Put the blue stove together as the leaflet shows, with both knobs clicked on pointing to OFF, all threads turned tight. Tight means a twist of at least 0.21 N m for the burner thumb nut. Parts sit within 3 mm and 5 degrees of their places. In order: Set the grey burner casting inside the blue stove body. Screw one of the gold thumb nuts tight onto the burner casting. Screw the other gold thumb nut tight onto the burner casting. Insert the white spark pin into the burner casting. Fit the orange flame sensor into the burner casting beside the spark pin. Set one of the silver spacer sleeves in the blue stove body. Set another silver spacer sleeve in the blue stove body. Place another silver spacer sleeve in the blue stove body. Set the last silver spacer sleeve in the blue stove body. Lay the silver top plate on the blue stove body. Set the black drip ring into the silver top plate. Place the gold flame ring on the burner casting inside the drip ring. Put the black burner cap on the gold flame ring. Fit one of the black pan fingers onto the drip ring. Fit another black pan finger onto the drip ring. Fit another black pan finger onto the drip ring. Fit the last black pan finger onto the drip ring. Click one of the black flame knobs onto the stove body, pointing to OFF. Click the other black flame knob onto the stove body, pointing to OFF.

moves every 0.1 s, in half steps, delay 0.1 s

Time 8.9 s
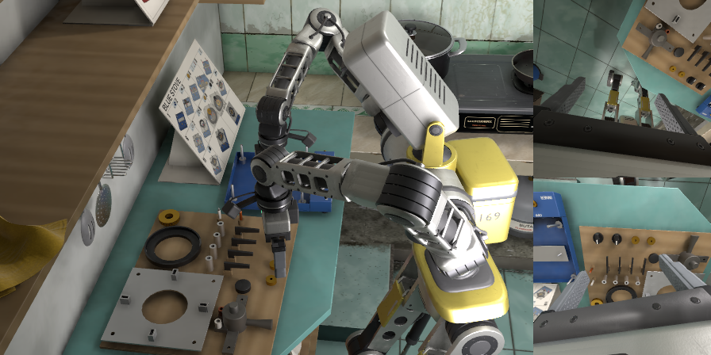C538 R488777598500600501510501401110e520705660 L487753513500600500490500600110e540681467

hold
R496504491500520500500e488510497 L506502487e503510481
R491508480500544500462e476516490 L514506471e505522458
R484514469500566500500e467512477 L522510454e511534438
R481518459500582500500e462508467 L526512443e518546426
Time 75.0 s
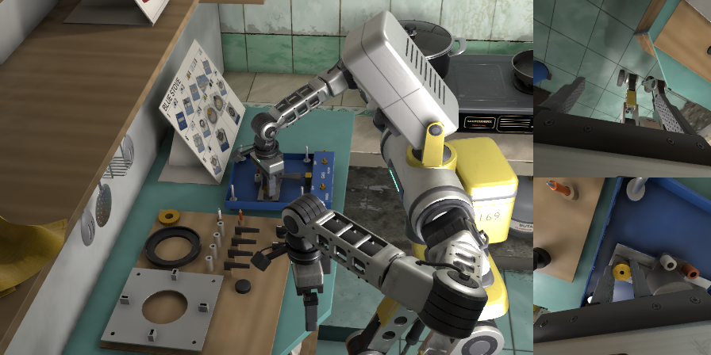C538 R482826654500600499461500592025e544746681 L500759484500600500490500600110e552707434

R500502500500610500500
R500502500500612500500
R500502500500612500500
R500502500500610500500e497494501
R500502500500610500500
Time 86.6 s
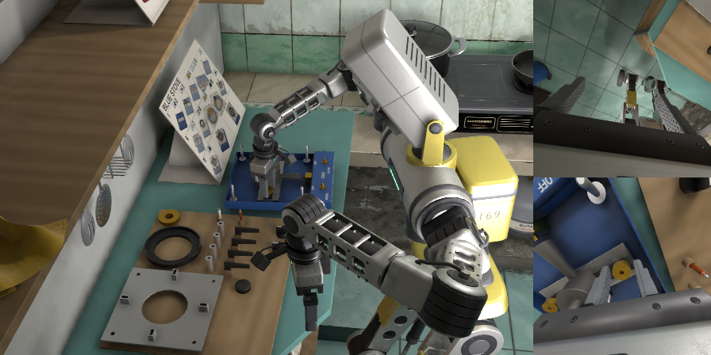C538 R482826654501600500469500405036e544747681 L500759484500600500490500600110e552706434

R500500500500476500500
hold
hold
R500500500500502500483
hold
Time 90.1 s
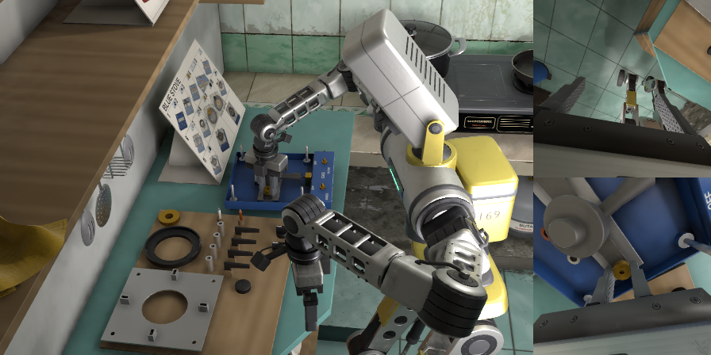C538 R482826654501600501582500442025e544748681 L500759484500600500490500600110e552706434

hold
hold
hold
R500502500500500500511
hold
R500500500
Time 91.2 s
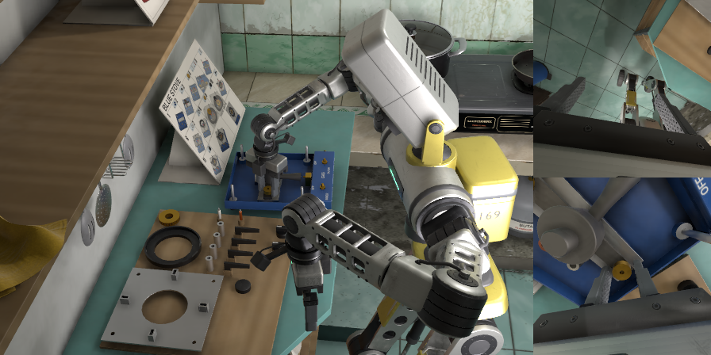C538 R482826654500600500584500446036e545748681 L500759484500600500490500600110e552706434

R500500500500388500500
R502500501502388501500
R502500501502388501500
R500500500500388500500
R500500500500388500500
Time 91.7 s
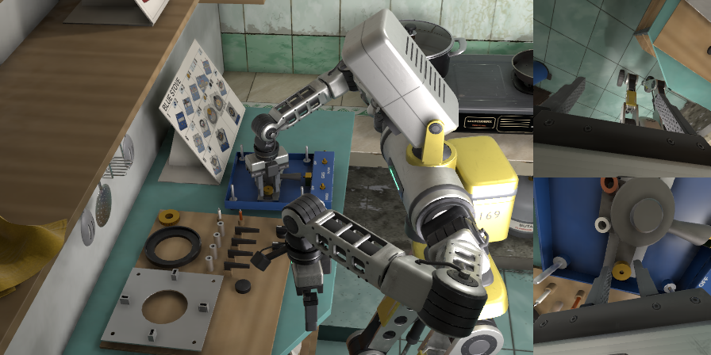C538 R482826654499600500589500546036e545747681 L500759484500600500490500600110e552706434

R499500502500388500500e499494502
R499500502500388500500
R498498499500388500500
R501500498500386500500
R500500500499386502500
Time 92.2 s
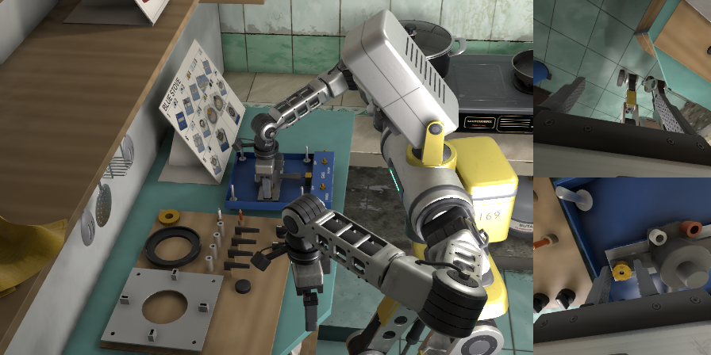C538 R482826654500600500503500600036e545747681 L500759484500600500490500600110e552707434

R499500502499388502500
R500500500500388500500
R501500498500388500500
R498500499502388501500
R500500500502388501500
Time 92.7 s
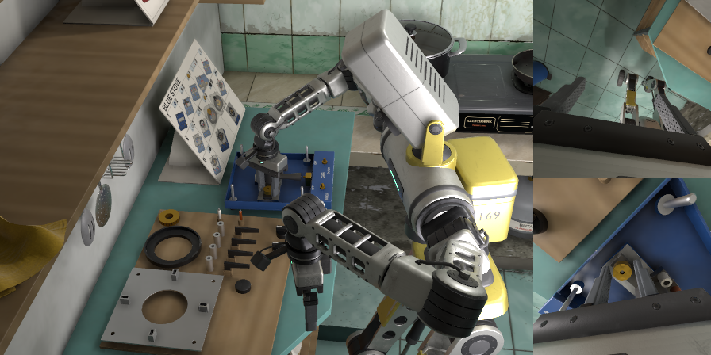C538 R482826654500600499409501542036e545747681 L500759484500600500490500600110e552707434

R500500500500388500500
R500500500500388500500
R500500500500388500500
R500500500500388500500
R500500500500388500500
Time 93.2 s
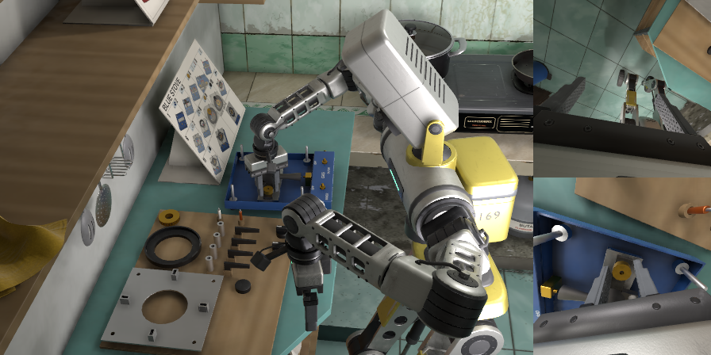C538 R482826654501600499413500451036e544747681 L500759484500600500490500600110e552707434

R500500500500388500500
R500498500500386500500
R500500500500412500500
R500500500500458500500
hold
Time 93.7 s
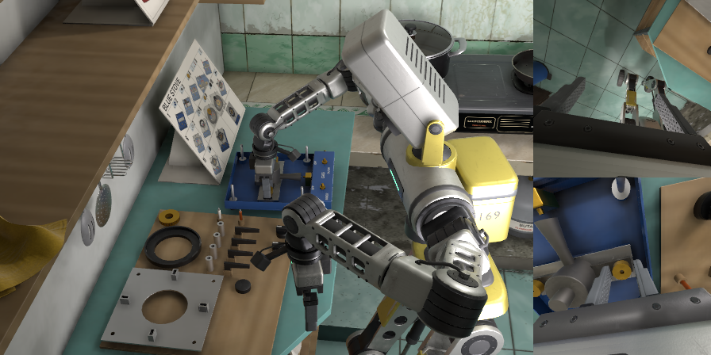C538 R482826654501600500496500400036e544748681 L500759484500600500490500600110e552707434

hold
R500500500500500500483
hold
hold
hold
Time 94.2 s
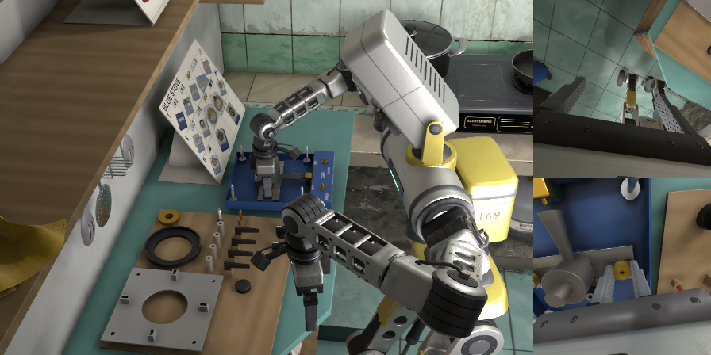C538 R482826654501600500498500400025e544748681 L500759484500600500490500600110e552707434

R500500500500508500493
R500500500500548500500
R500500500500590500500
R500500500500608500500
R500500500500612500500e497492501
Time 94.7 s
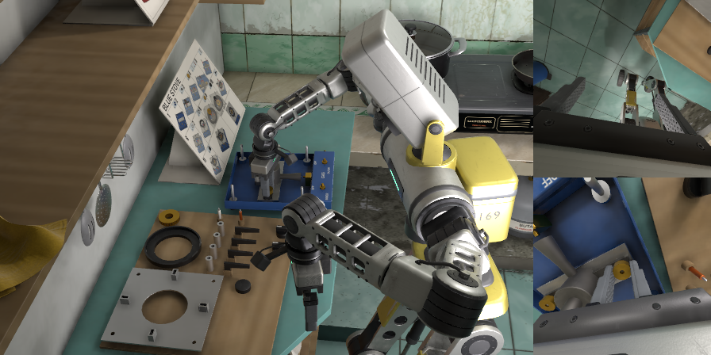C538 R482826654501600500454500411025e544748681 L500759484500600500490500600110e552707434

R500500500500612500500
R500500500500612500500
R500500500500612500500
R500500500500612500500
R500500500500614500500
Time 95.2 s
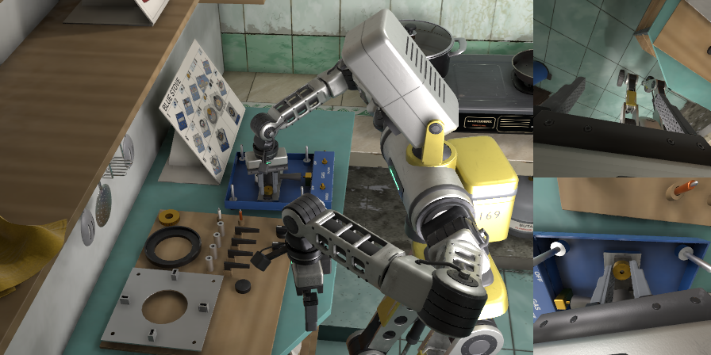C538 R482826654500600499400500506025e544747681 L500759484500600500490500600110e552706434

R500500500498614499500
R500500500498612499500
R500500500498612499500
R500500500498612499500
R500500500498612499500
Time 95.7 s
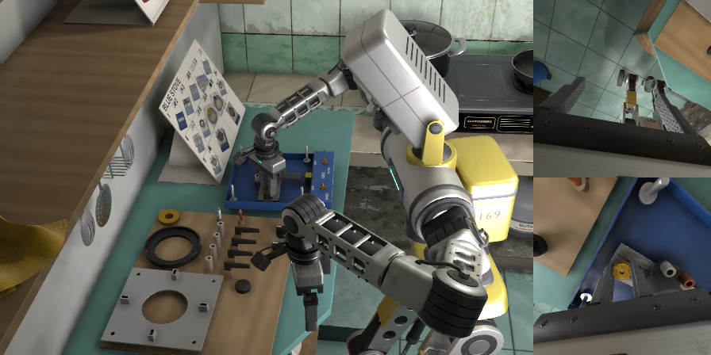C538 R482826654500600499447500585025e545746681 L500759484500600500490500600110e552706434

R500500500498612499500
R500500500498614499500
R500500500498614499500
R500500500498612499500
R500500500498612499500
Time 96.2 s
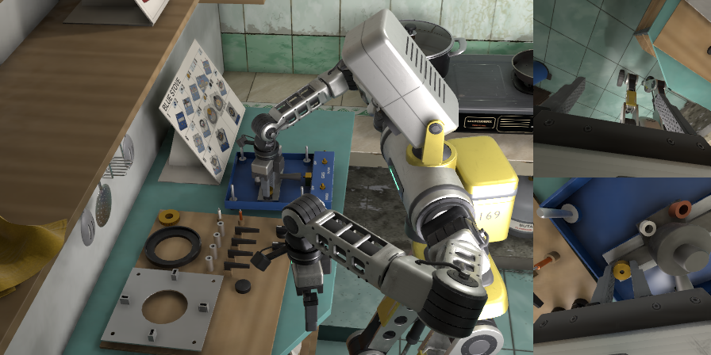C538 R482826654499600500548500588025e545747681 L500759484500600500490500600110e552706434

R500500500497612501500
R500500500497612501500
R500500500498614499500
R500500500500614500500
R500500500500612500500
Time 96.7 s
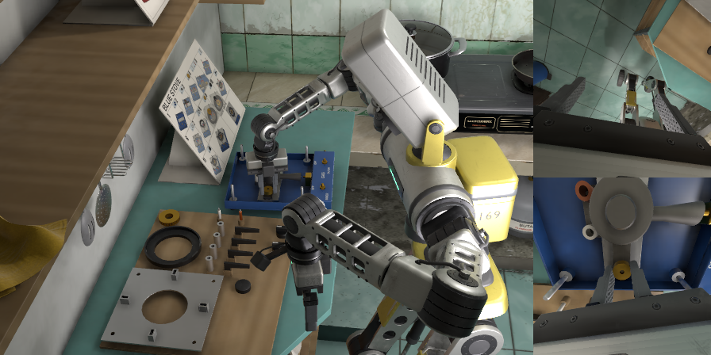C538 R482826654500600501600500490025e544748681 L500759484500600500490500600110e552706434

R500500500500612500500
R500500500500604500500
R500500500500566500500
hold
hold
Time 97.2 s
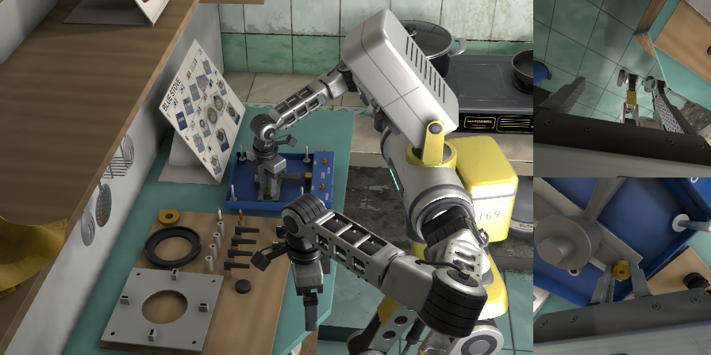C538 R482826654501600501569500428025e544748681 L500759484500600500490500600110e552706434

R500500500500500500500
R500500500500500500511
hold
hold
hold
R500500500500492500500
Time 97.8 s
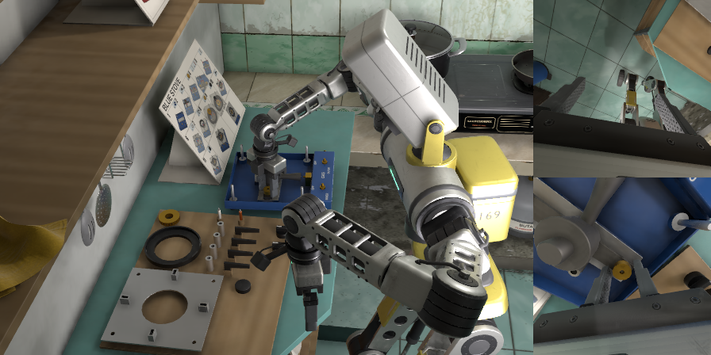C538 R482826654501600501569500428036e544748681 L500759484500600500490500600110e552706434

R500500500500452500500
R500500500500410500500
R500500500500390500500
R500500500500388500500
R500500500500386500500
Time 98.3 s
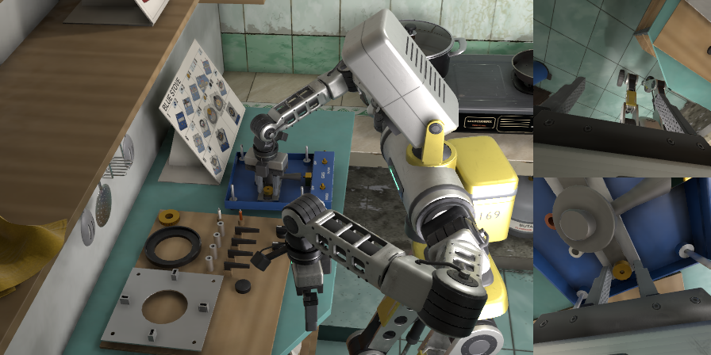C538 R482826654500600501597500476036e544748681 L500759484500600500490500600110e552706434

R500500500499386502500
R500500500499386502500
R502500501500386500500
R500500500502386501500
R500500500502386501500
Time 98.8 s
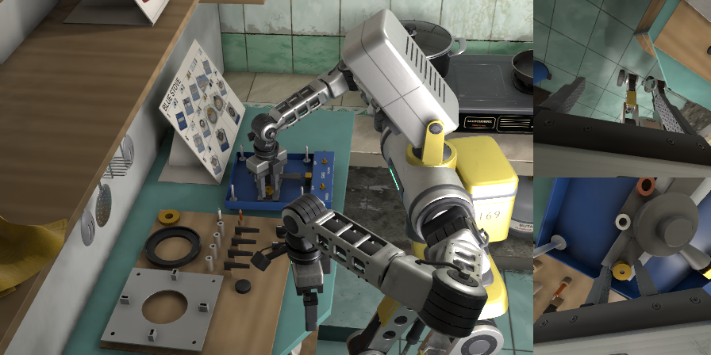C538 R482826654500600500568500573036e545747681 L500759484500600500490500600110e552706434

R500498500500386500500
R500500500500388500500
R500500500500388500500e499494502
R500500500500386500500
R497498501500386500500
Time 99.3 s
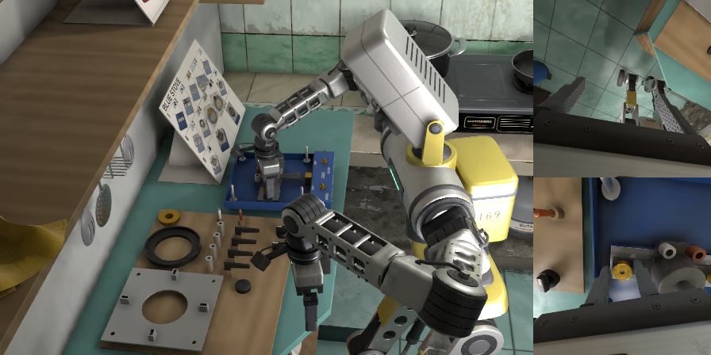C538 R482826654500600499459501591036e545747681 L500759484500600500490500600110e552707434

R500500500500386500500
R500500500500386500500
R500500500500386500500
R500500500500386500500
R500500500500386500500
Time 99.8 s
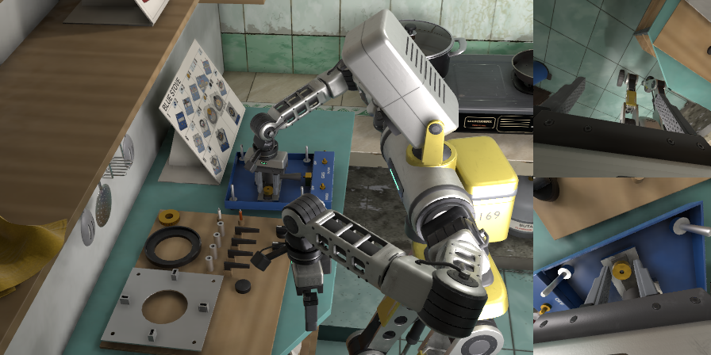C538 R482826654501600499400501507036e544747681 L500759484500600500490500600110e552707434

R500500500500386500500
R500500500500394500500
R500500500500434500500
R500500500500476500500
hold
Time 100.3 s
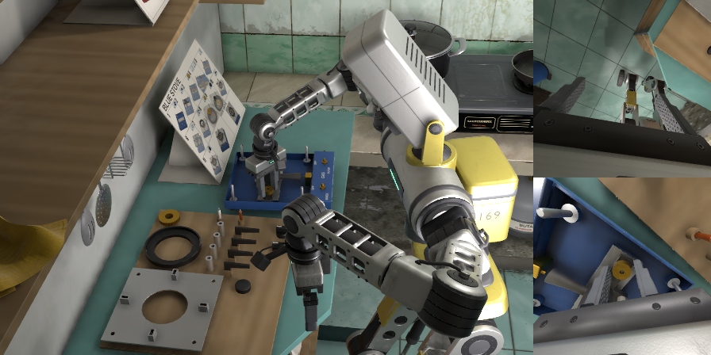C538 R482826654501600500426501432036e544747681 L500759484500600500490500600110e552707434

hold
R500500500500502500483
hold
hold
hold
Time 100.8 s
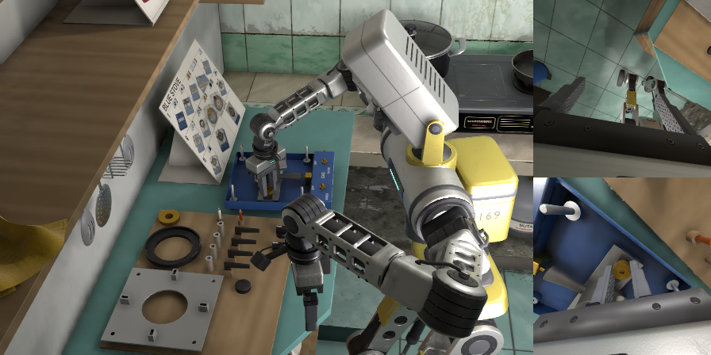C538 R482826654501600500427501431025e544747681 L500759484500600500490500600110e552707434

R498500499499506502493
R498500499500544500500
R500500500500586500500
R500500500500604500500
R500500500500608500500
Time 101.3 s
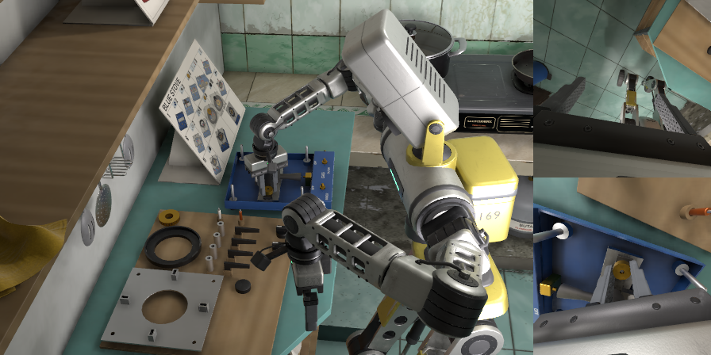C538 R482826654501600499405501468025e544747681 L500759484500600500490500600110e552707434

R500500500500608500500
R500500500500608500500
R500500500500608500500
R500500500500608500500
R500500500500608500500
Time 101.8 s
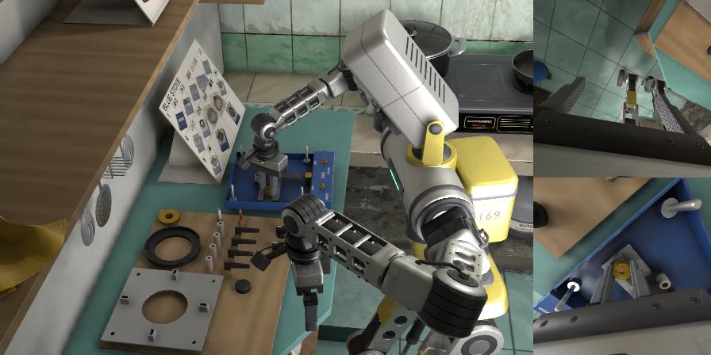C538 R482826654500600499422501563025e545747681 L500759484500600500490500600110e552707434

R500500500500608500500
R500500500500608500500
R500500500500608500500
R500500500500608500500
R500500500500608500500
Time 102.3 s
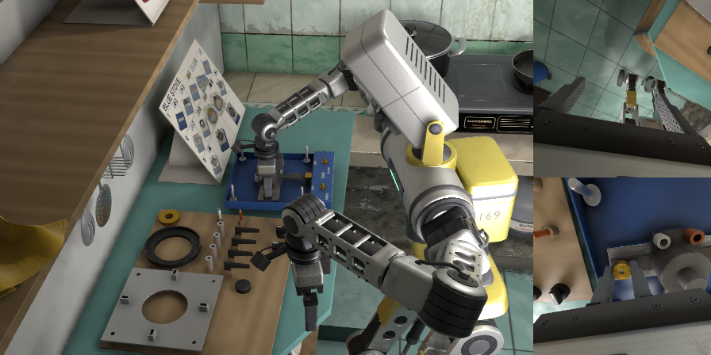C538 R482826654500600500513500599025e545747681 L500759484500600500490500600110e552707434

R500500500500608500500e497494501
R500500500498608499500
R500500500498608499500
R500500500500602500500
R500500500500564500500
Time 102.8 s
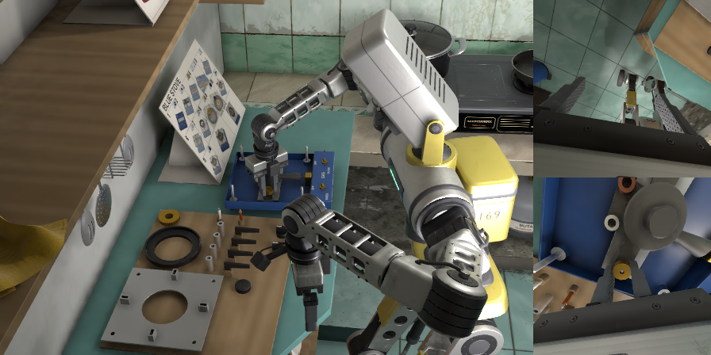C538 R482826654500600500590500543025e544747681 L500759484500600500490500600110e552706434

R500500500500524500500
hold
hold
R500500500500504500511
hold
hold
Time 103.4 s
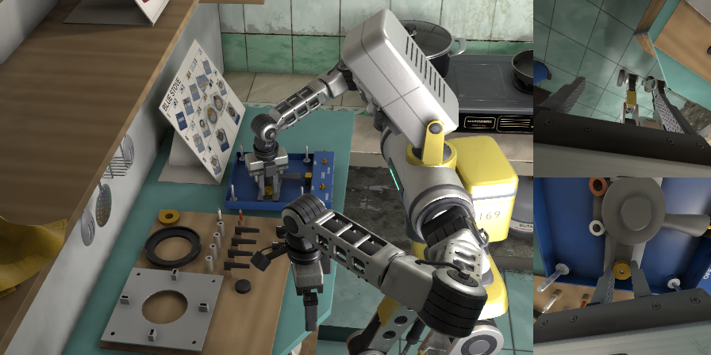C538 R482826654500600501597500525036e544747681 L500759484500600500490500600110e552706434

hold
R500498500
R500484500500496500500
R498464499500494500486
R486444491500490500500
